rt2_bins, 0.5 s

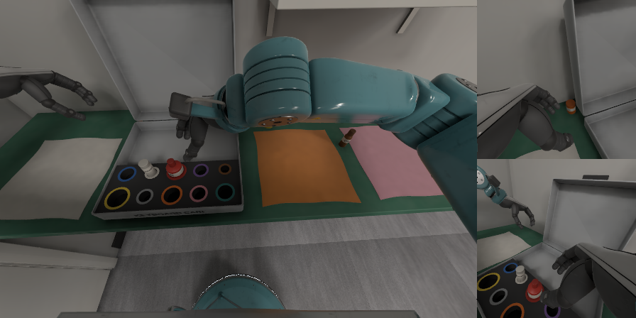R 453 108 128, -17 52 -84, 94 33 2, 48, tips 15 15 125, 21 78 126, 5 78 126. L 583 393 123, 8 -49 -87, -99 -17 0, 53, tips 15 -13 124, 21 -81 125, 4 -81 126. Base. Camera 235 0 374, 59 0 -81, 0 -100 0

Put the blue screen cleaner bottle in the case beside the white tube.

0 141 38 130 132 130 91 127 128 128 128 128 128 128 128 128 128 128 128 128 128 128 128 113 128 128 128 128 128 128 128 128 128 128 128 128
